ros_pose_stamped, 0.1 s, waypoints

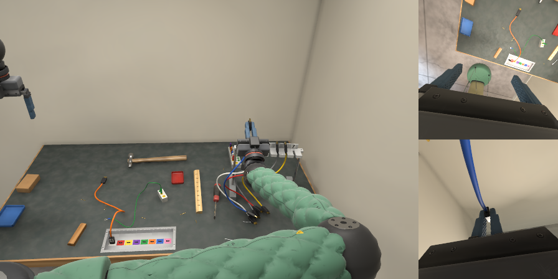R 781 -812 419, 92 -10 39, 11 99 0, 10. L 758 -30 525, 0 0 -100, 0 -100 0, 110. Camera -152 -491 1003, 82 -15 -56, -16 -99 3
right_pose: {position: {x: 0.7810, y: -0.8117, z: 0.4187}, orientation: {x: 0.031, y: 0.552, z: -0.043, w: 0.832}}
right_gripper: {position: 0.0102}
left_pose: {position: {x: 0.7583, y: -0.0304, z: 0.5251}, orientation: {x: -1.000, y: 0.000, z: 0.001, w: 0.001}}
left_gripper: {position: 0.1100}

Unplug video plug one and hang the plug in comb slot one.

right_pose: {position: {x: 0.7881, y: -0.8113, z: 0.3117}, orientation: {x: 0.060, y: 0.574, z: -0.089, w: 0.812}}
right_gripper: {position: 0.0002}
left_pose: {position: {x: 0.7581, y: -0.0308, z: 0.5252}, orientation: {x: -1.000, y: 0.000, z: 0.001, w: 0.001}}
